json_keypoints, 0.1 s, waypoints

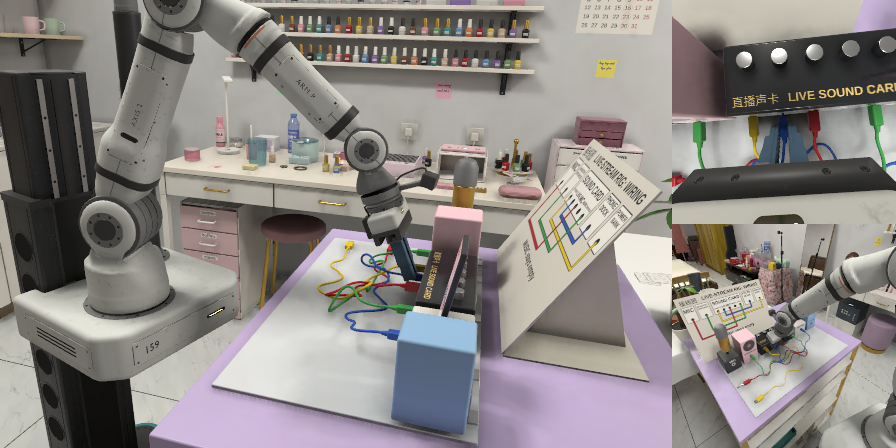R 539 218 55, 38 11 -92, 28 -96 0, 11. Camera 857 -530 412, -50 80 -32, 84 54 3
{"arm": {"points": [492.9, 204.8, 165.5, 534.7, 232.8, 55.4, 543.3, 203.3, 55.5]}}

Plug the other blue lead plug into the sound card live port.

{"arm": {"points": [498.9, 205.4, 166.0, 542.9, 229.2, 56.4, 548.6, 210.0, 56.4]}}
